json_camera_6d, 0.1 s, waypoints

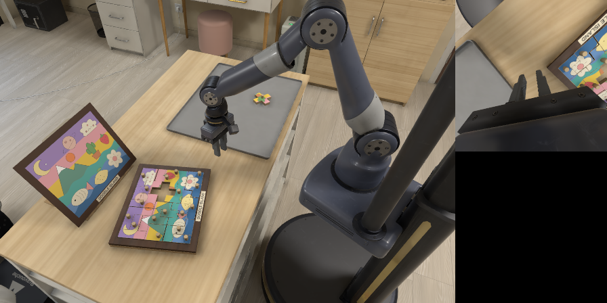R -24 -6 1050, 7 73 68, -60 57 -56, 23. Base. Camera 1645, 0 -69 -72
{"arm": {"position": [-0.024, -0.006, 1.050], "rotation": [0.799, 0.371, -0.474, -0.598, 0.575, -0.558], "gripper": 0.023}, "base": [0.000, 0.000, 0.000]}

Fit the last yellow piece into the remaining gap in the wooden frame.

{"arm": {"position": [-0.009, -0.030, 1.072], "rotation": [0.795, 0.372, -0.479, -0.602, 0.580, -0.549], "gripper": 0.023}, "base": [0.000, 0.000, 0.000]}
